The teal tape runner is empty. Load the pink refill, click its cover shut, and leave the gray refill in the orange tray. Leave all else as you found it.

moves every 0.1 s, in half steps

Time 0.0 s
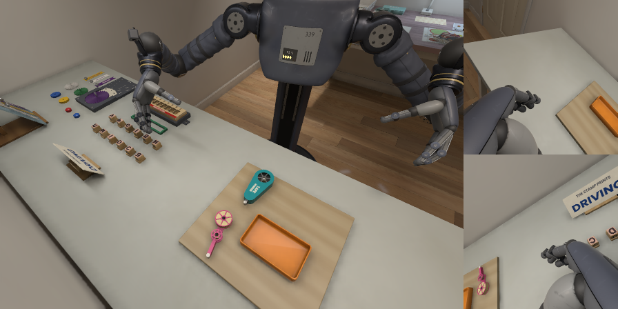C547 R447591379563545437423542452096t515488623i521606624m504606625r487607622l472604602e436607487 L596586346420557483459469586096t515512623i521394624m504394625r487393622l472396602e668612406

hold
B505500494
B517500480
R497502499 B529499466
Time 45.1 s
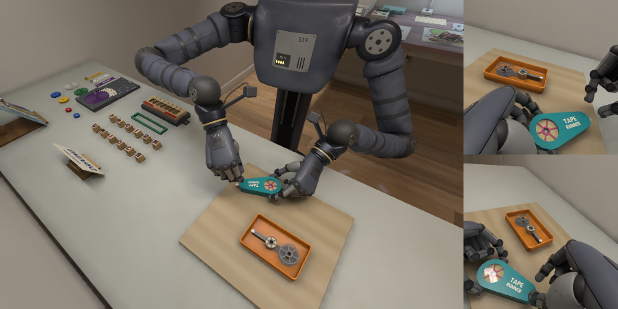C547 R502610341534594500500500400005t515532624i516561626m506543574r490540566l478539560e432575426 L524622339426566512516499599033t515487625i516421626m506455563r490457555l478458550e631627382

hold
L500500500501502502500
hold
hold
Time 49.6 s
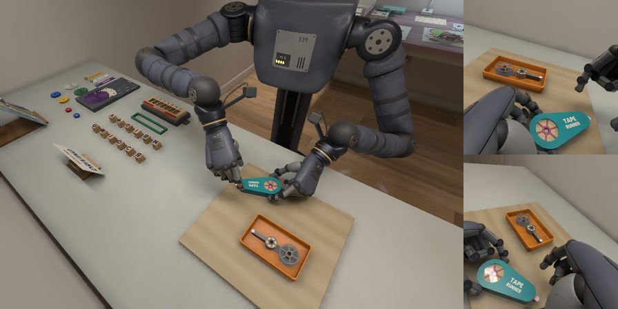C547 R502610341534594500501500400041t515508624i515585626m506543574r490540566l478539560e432576426 L524622339426565513517499599037t516489625i515419626m506455563r490457555l478458550e632627383

Lt500504500i500496500
Lt500507500i500493500m500501505r500502504l501502502
Lm500502507r500501503l501502505
Lm500502507r500502507
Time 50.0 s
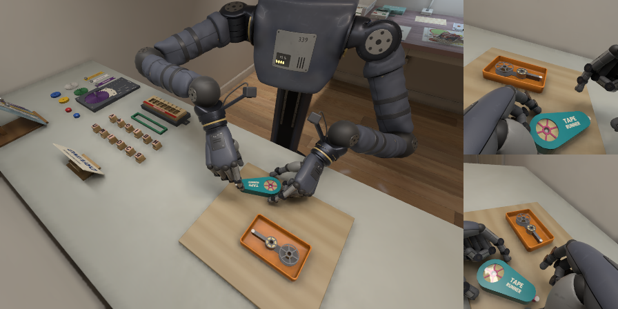C547 R502610341534594500501500400041t515508624i515585626m506543574r490540566l478539560e432576426 L524622339426565513517499599046t515495625i515412626m506457568r490458559l478460554e632627383

Lm500500506r500501504l500501506
Lm500499504
Lm500499503r500500502l501500503
R496498502
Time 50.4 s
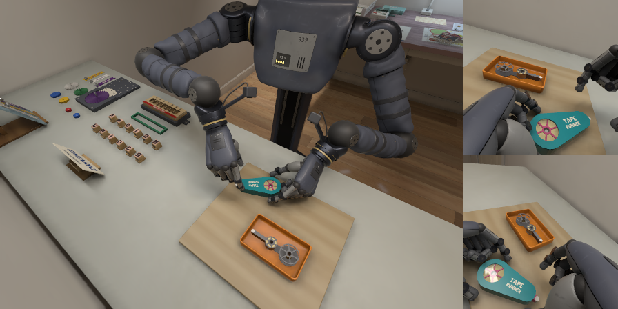C547 R502610341534594500501500400041t515508624i515585626m506543574r490540566l478539560e432576426 L524622339426565513517499599047t516496625i515411626m506457574r490459563l479461559e632627383

R484488509500502500500 Lr500500502
R471476519499504498500 L500496500r500500502l500500501
R458466529499504498500e473480540 L503480501
R449460533499504498500e469478550 L506462500499500498500
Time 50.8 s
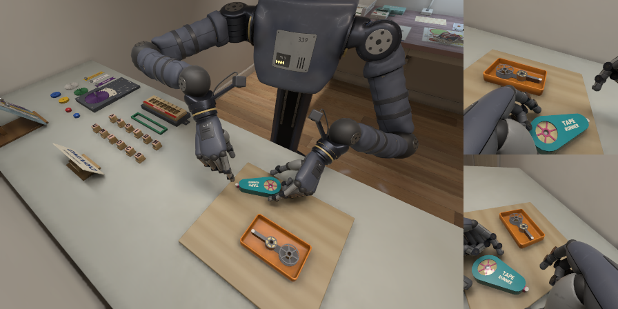C547 R495605345535594499498500400041t515508624i515585626m506543574r490540566l478539560e429573431 L525619339426566513517499599047t516496625i515411626m506457574r490459565l479461560e632627382

R445458534498504496500e471476554 L516448491499500492500r500500501
R449460533498504496500e473482555 L527440482496498486500
R459468526499504498500 L540440470495496478500
R471478519 L547442463494496470500
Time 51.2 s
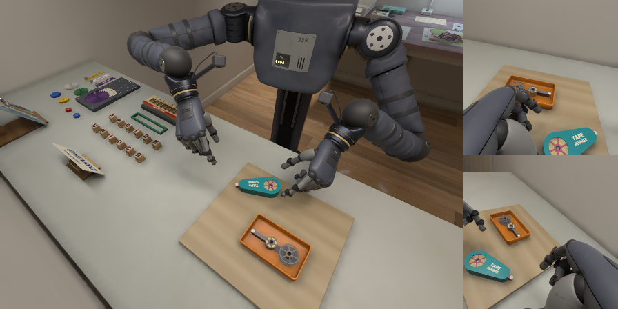C547 R485597352537593497495498400041t515508624i515585626m506543574r490540566l478539560e423569442 L532607334435575510515500599047t516496625i515411626m506457574r490459566l479461560e631620372

R484488509500502500500 L550446459493496468500
L546448461494496470500
L536458467496496476500
L526470478497498482500
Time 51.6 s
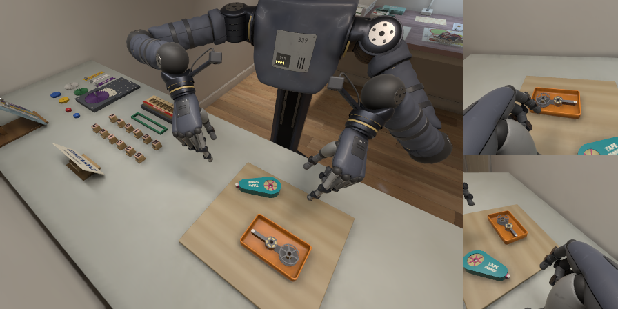C547 R483596352537593496494498400041t515508624i515585626m506543574r490540566l478539560e422569444 L542597326451587505512501599047t516496625i515411626m506457574r490459566l479461560e631607360

L513486490
L503496497
hold
hold
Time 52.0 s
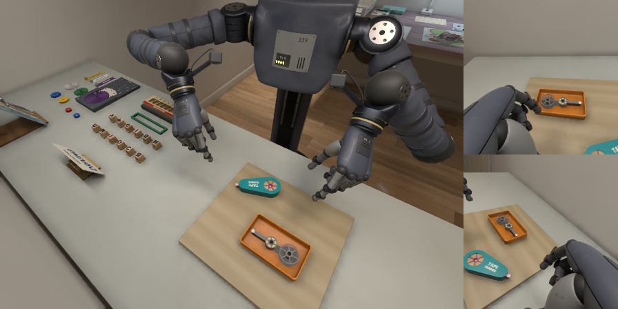C547 R483596352537593496494498400041t515508624i515585626m506543574r490540566l478539560e422569444 L543596325453588504512502599047t516496625i515411626m506457574r490459566l479461560e630605359

hold
hold
hold
hold
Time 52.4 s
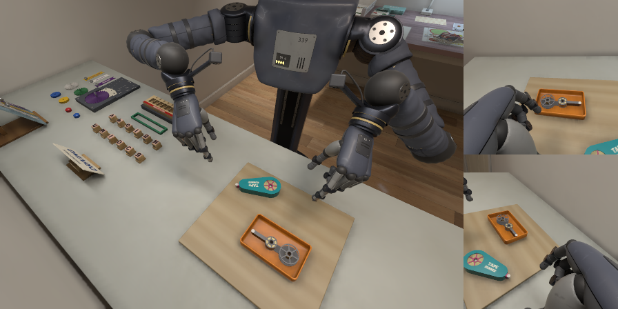C547 R483596352537593496494498400041t515508624i515585626m506543574r490540566l478539560e422569444 L543596325453588504512502599047t516496625i515411626m506457574r490459566l479461560e630605359

hold
hold
hold
hold
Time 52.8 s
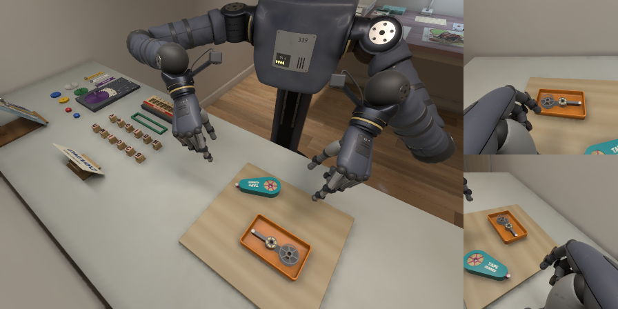C547 R483596352537593496494498400041t515508624i515585626m506543574r490540566l478539560e422569444 L543596325453588504512502599047t516496625i515411626m506457574r490459566l479461560e630605359

done
